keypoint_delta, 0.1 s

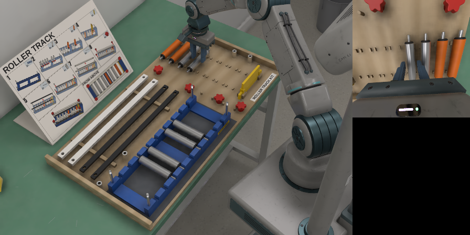R 38 1226 1354, 0 100 -1, -81 1 58, 31. Base. Camera 2088, -3 76 65, 100 4 0

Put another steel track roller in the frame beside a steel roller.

R500514499499500501499500500 B500500500
